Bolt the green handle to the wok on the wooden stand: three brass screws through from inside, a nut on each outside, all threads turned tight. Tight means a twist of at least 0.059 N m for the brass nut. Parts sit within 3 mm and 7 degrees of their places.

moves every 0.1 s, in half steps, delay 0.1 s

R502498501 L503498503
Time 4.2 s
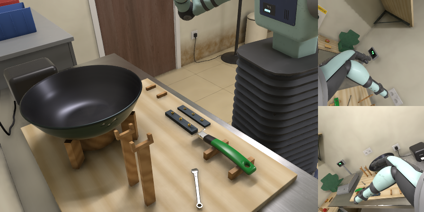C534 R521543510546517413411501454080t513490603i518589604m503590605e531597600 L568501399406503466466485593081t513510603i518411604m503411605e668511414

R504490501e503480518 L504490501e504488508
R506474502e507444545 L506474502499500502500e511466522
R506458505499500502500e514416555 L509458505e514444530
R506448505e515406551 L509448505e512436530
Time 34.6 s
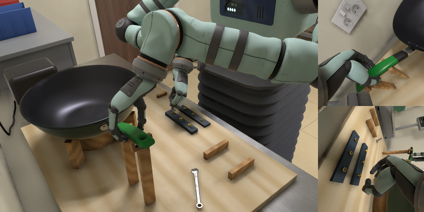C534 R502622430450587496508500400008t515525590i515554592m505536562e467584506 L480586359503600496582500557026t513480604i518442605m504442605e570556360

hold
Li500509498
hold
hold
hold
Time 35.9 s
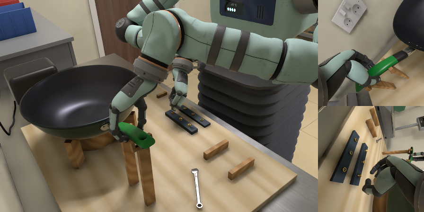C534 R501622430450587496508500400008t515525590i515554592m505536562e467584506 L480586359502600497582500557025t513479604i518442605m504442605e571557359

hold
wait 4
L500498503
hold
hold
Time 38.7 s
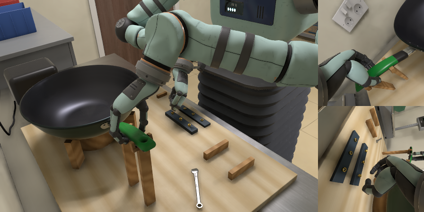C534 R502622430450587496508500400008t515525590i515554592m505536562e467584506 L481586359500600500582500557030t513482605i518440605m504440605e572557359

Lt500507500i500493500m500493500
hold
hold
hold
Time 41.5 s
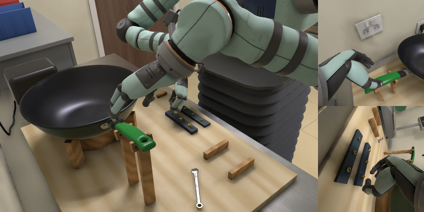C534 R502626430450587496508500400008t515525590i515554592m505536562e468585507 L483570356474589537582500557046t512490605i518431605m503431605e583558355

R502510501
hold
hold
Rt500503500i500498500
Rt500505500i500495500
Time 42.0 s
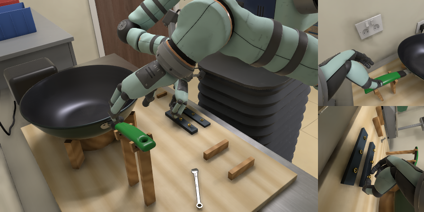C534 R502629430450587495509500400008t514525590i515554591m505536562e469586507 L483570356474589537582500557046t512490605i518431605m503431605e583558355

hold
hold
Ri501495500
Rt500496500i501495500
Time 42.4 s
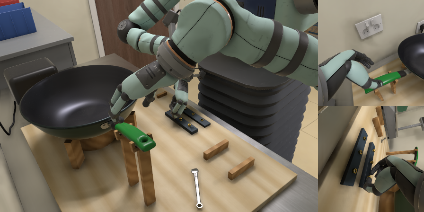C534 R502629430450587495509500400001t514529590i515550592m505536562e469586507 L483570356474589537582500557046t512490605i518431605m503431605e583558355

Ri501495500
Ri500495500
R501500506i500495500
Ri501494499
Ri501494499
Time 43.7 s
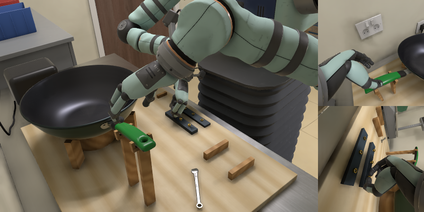C534 R502629430450587496509500400000t515528590i516546591m505536558e469586507 L483570356474589537582500557046t512490605i518431605m503431605e583558355

Rm500500498
Rm500501498
hold
hold
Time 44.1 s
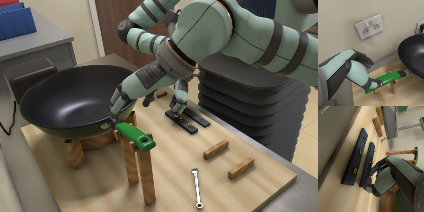C534 R502629430450587496509500400000t515528590i516546591m505537555e469586507 L483570356474589537582500557046t512490605i518431605m503431605e583558355

R500496503
R500494503
R500488503
R500484503i500496498e492490494
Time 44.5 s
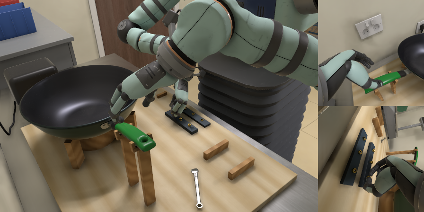C534 R502628430450587496509500400000t515528590i516546591m505537554e469586507 L483570356474589537582500557046t512490605i518431605m503431605e583558355

R500474497498502499500t501500500i500497499e492486491
R497462490494502498500t500502500i500497499m500500501
R492454471483504492500i500498500
R486452452474508488500t500502501i500500501m500499508
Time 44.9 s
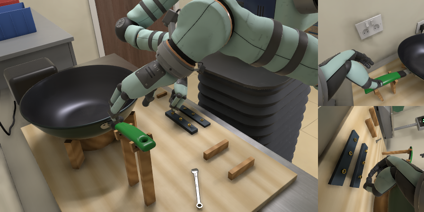C534 R501622428452587493508496400000t515530589i516542590m505537555e467584506 L483570356474589537582500557046t512490605i518431605m503431605e583558355

R484448442470510487500t500504501
R482446441468510486500t500504501m500500506
R482454451471508488500t500505500e493488490
R493474477t500500499e494490495
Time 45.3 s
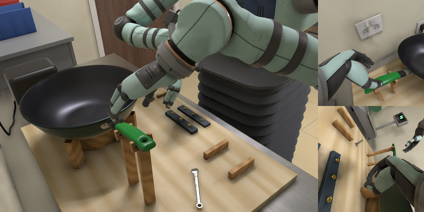C534 R497611415460589477499474403000t515533591i516543592m505536562e466582504 L483570356474589537582500557046t512490605i518431605m503431605e583558355

R500492497496500499500t500502499i500497499m500500499e498498499
R502496501m500500497
Rt501503498i501496498
Rt500502499i500498499
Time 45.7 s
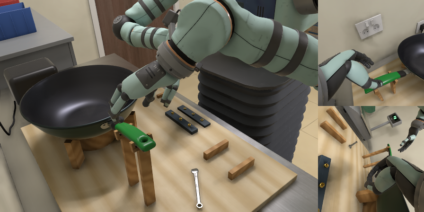C534 R497609413461588473497470405000t515533591i516542592m505537560e466581503 L483570356474589537582500557046t512490605i518431605m503431605e583559355

R503504510503500502500t500501499i500499499
R507512520509498504500t500497500i499505500m500500501
R513522535517494508500t500492501i499510500m500500502
R518530549524492511500t500491501i499511500
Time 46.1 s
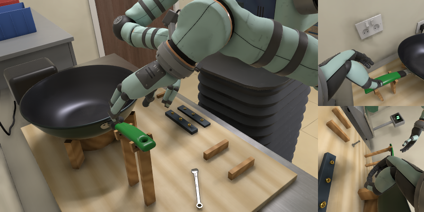C534 R498612417459589479501477403000t515531590i516546591m505537560e466581504 L483570356474589537582500557046t512490605i518431605m503431605e583558355

R520536556527492513500t500494500m500500502
R519540557529492515500
R516538545523494510500e503506502
R509538527514496505500
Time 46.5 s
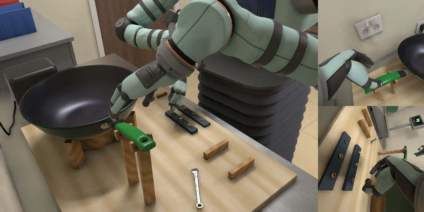C534 R502621429451587493508496400008t515525591i515554591m505536562e467584506 L483570356474589537582500557046t512490605i518431605m503431605e583559355

R505534514508498503500
R501528506
R502518501
R502510501
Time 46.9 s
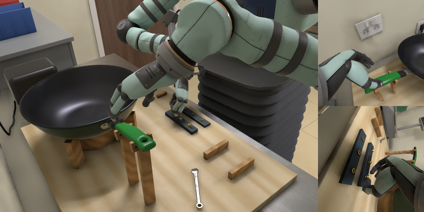C534 R502628430450586496509500400008t515525591i515554591m505536562e468586507 L483570356474589537582500557046t512490605i518431605m503431605e583559355

hold
hold
Rt500503500i500497500
Rt500505500i500495500
hold
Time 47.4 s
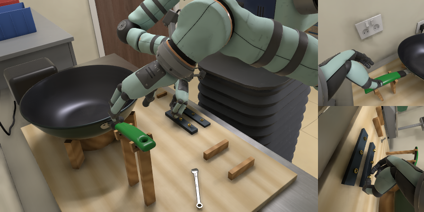C534 R502629430450586496508500400006t514526590i515553591m505536562e468586507 L483570356474589537582500557046t512490605i518431605m503431605e583559355

Ri500495500
Ri501495500
Rt500501500i501495500
Rt500502500i501494500
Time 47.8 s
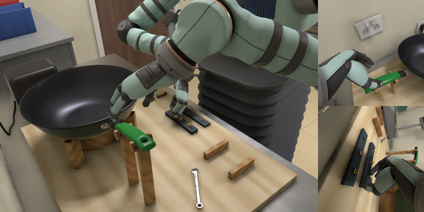C534 R502628430450586496508500400001t515530590i515550593m505536562e468586507 L483570356474589537582500557046t512490605i518431605m503431605e583559355

Rt500503500i501494499
Rt500499500i501493499
Rt500500499i500496498
Rt500503498i500497498m500500499
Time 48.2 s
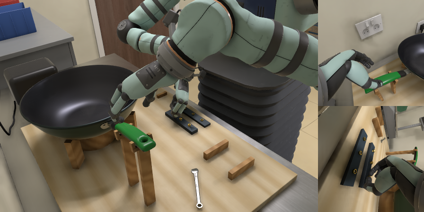C534 R502628430450586495508500400000t514529591i516547593m505536562e468586507 L483570356474589537582500557046t512490605i518431605m503431605e583559355

Rt501505497i501497497m500500497
R500500503t501505498i501497498
Rm500500497
Rm500500497
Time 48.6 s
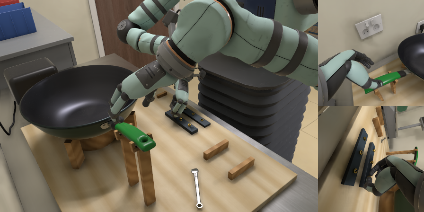C534 R502628430450586496508500400000t515530590i516547592m505537560e468586507 L483570356474589537582500557046t512490605i518431605m503431605e583559355

hold
hold
R502498501m500500497
R502496501
R500492503
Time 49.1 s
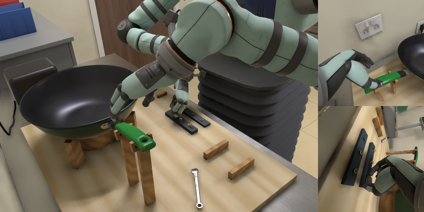C534 R502628430450587496508500400000t515530590i516547592m505537556e468586507 L483570356474589537582500557046t512490605i518431605m503431605e583559355

R500486503t500503499i500497499
R502482501t500502499m500500501
R500478500498500499500m500500502
R497466490492502497500
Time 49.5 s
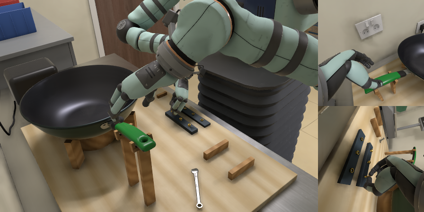C534 R502626430450587495508500400000t515530590i515547592m505537555e468585507 L483570356474589537582500557046t512490605i518431605m503431605e583559355

R493454480486504495500i500498499e486478495
R487446467479504491500e484474498
R483440457471504488500e487480500
R485438451466506489500e490486497
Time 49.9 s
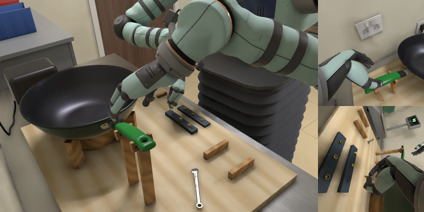C534 R500616424455588486505487401000t515530590i515547592m505537556e466582506 L483570356474589537582500557046t512490605i518431605m503431605e583558355

R485436448466506492500
R485434443466506492500t501503499i501497499
R483434439467508490500
R479434436469506488500t501504498i501496498
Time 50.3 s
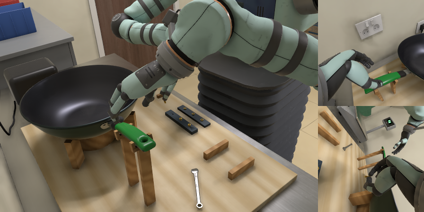C534 R496602411460585466498462407000t515530590i516547592m505537556e465579504 L483570356474589537582500557046t512490605i518431605m503431605e583558354

R470436434469506484500m500501499e494482478
R460438437472504481500m500501498
R451442442473504479500
R440452454475506476500
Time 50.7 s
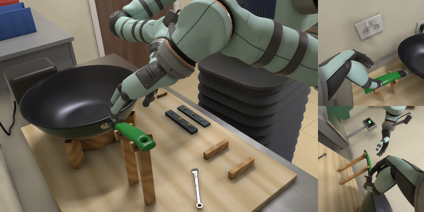C534 R489588395470581449488444418000t515530590i516547592m505538555e464576499 L483570356474589537582500557046t512490605i518431605m503431605e583559354

R433464466478510476500e494490505
R429480481483512472500
R430496492490512470500
R438512503496512469500t500504498
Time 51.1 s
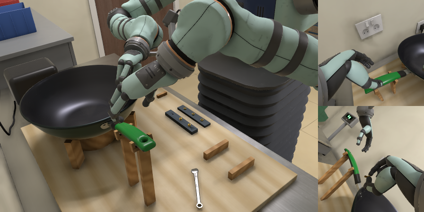C534 R472583388484578440467438428000t515530590i516547592m505538555e462574501 L483570356474589537582500557046t512490605i518431605m503431605e583559354

R446524511499512469500t500503499i500497499m500500501
R453530515504512468500
R459530517506510469500m500499502
R467528517506510469500
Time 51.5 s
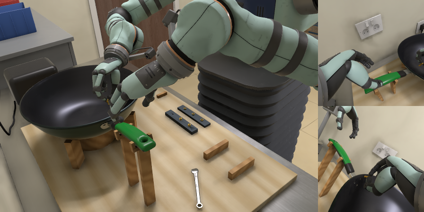C534 R462588390497582442450449431000t515530590i515547593m505538555e462574504 L483570356474589537582500557046t512490605i518431605m503431605e583559354

R475528513505508471500
R491526498503506480500
R507522485503504490500e504502478
R515514481e505502474
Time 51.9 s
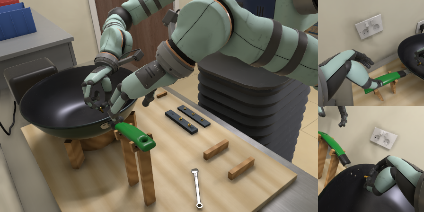C534 R458595391509583444437461432000t515530591i515547593m506537556e462574506 L483570356474589537582500557046t512490605i518431605m503431605e583559354

R513508483501500498500e507506478
R510502490
hold
hold
